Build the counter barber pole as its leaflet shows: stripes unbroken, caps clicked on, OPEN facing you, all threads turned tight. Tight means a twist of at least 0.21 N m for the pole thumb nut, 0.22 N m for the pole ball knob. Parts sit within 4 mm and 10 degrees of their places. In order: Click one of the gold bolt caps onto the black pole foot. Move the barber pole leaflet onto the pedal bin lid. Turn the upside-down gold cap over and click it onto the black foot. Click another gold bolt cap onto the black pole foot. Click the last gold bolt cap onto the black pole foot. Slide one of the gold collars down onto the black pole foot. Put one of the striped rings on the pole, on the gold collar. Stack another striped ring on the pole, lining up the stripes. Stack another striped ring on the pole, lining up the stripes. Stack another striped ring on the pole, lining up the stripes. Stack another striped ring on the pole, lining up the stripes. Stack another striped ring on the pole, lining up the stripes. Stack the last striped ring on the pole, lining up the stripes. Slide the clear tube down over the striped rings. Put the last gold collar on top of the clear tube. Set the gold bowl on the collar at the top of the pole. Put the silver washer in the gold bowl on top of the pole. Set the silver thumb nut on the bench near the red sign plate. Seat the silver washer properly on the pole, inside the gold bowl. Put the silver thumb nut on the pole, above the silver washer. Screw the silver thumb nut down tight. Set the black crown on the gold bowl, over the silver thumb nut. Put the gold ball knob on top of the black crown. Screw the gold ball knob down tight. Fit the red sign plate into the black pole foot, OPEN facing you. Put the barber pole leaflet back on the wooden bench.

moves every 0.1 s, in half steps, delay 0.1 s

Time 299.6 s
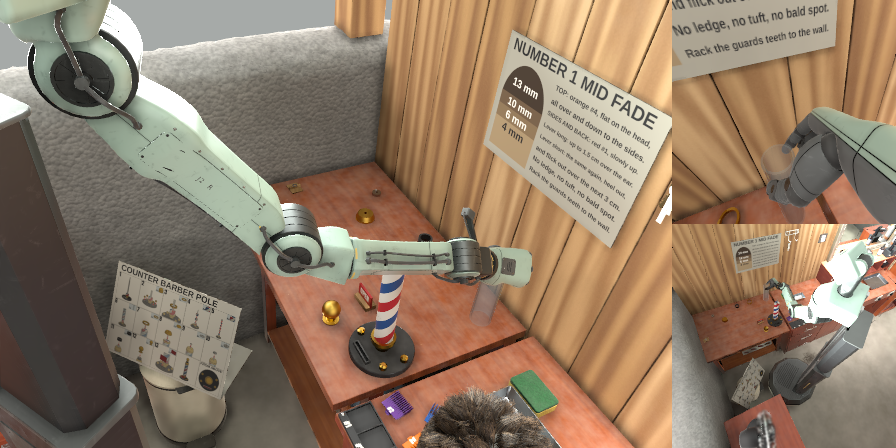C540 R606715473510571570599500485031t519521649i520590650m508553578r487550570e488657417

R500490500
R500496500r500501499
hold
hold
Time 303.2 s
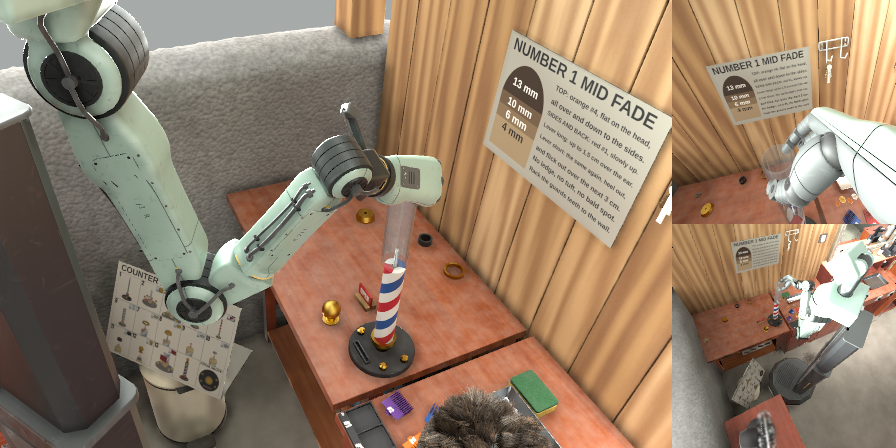C540 R540646448503571571600497499032t519521649i520590650m508554576r487551568e450674405

R467506503500500486500
R472506502500500489500
R479510501500500492500
R486514500500500492500
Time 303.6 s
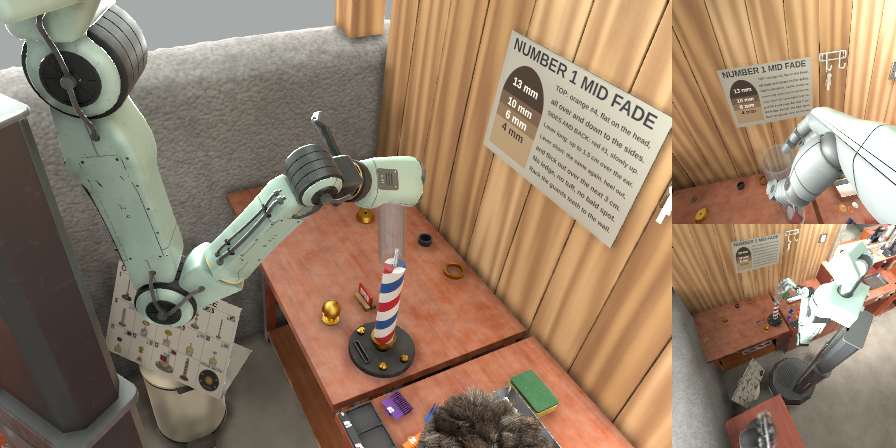C540 R533647449511570570599486499032t519521649i520590650m508554576r487551568e435676405

R497514500
R507508499
R513504499501500499500
R517502501
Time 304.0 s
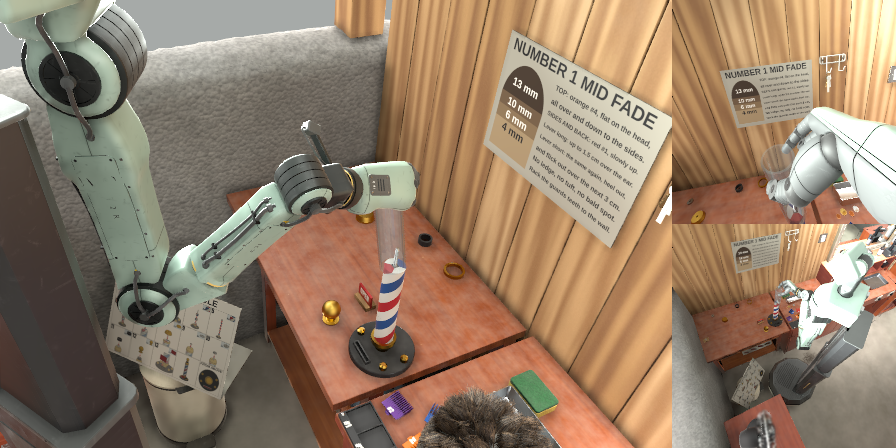C540 R532650449513570570599483499032t519521649i520590650m508554576r487551568e432676405

R518500499500500503500
R518498499500500508500
R521498499500500511500
R524500499500500514500t499510499
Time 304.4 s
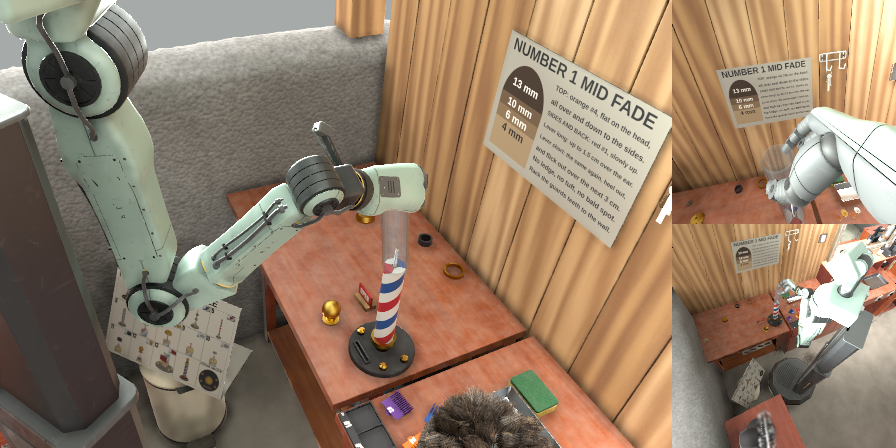C540 R536650449511570571599485499032t520521649i520590650m508554576r487551568e437676405

R524504499500500514500
R521506499500500511500
R514510500501500510500
R508510500500500508500
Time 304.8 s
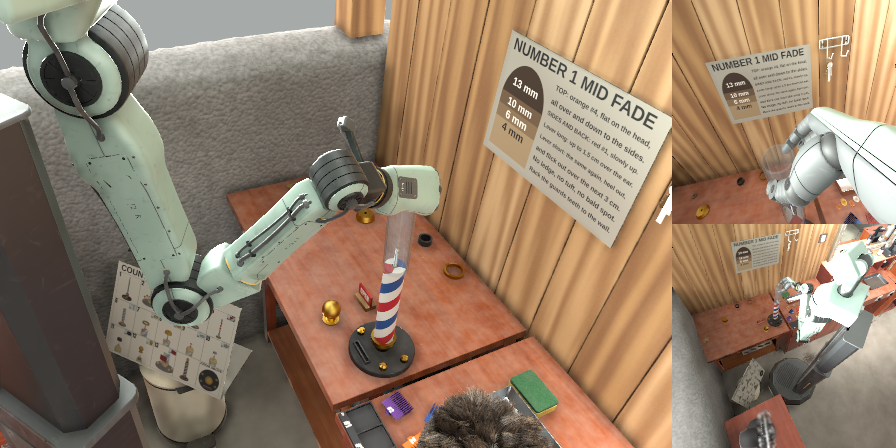C540 R541651449503571571600496500032t519521649i520590650m508554576r487551568e447675405

R504506499
hold
hold
hold
